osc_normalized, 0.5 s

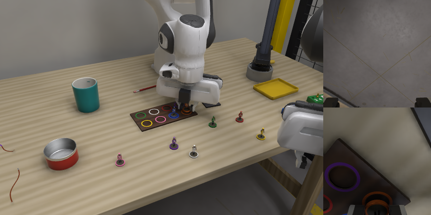R 359 -210 26, 0 0 -100, -3 100 0, 24. L 648 134 148, 0 0 -100, 0 100 0, 80. Camera 1080 -36 508, -79 -28 -55, -34 94 0

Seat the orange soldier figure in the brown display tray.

[0.001, 0.000, -0.042, 0.000, 0.000, 0.000, 0.44, 0.000, 0.000, 0.000, 0.000, 0.000, 0.000, -1.00]
